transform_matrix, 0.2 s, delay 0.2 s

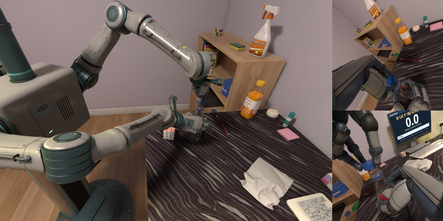R 586 309 142, 14 85 -50, 99 -16 0, 52, tips 18 11 123, 21 75 123, 4 79 123, -12 77 119, -28 72 107. L 580 314 242, 0 1 -100, -16 -99 -1, 24, tips 15 -24 122, 24 -64 123, 6 -62 123, -8 -29 64, -17 -31 57. Camera 614 -291 623, -24 76 -60, 95 32 2
right matrix: 0.079 0.987 0.143 0.586 0.494 -0.163 0.854 0.309 0.866 0.003 -0.500 0.142; gripper: 0.052; thumb: 0.018 0.011 0.123; index: 0.021 0.075 0.123; middle: 0.004 0.079 0.123; ring: -0.012 0.077 0.119; little: -0.028 0.072 0.107
left matrix: 0.988 -0.157 -0.004 0.580 -0.157 -0.988 0.007 0.314 -0.005 -0.006 -1.000 0.242; gripper: 0.024; thumb: 0.015 -0.024 0.122; index: 0.024 -0.064 0.123; middle: 0.006 -0.062 0.123; ring: -0.008 -0.029 0.064; little: -0.017 -0.031 0.057

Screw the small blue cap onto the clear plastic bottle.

right matrix: 0.085 0.986 0.141 0.586 0.496 -0.164 0.853 0.309 0.864 -0.002 -0.503 0.137; gripper: 0.037; thumb: 0.013 0.034 0.118; index: 0.020 0.059 0.120; middle: 0.004 0.069 0.121; ring: -0.012 0.072 0.119; little: -0.028 0.073 0.107
left matrix: 0.988 -0.157 -0.005 0.582 -0.157 -0.988 0.006 0.315 -0.006 -0.006 -1.000 0.239; gripper: 0.009; thumb: 0.017 -0.036 0.119; index: 0.023 -0.057 0.122; middle: 0.006 -0.059 0.121; little: -0.016 -0.031 0.058
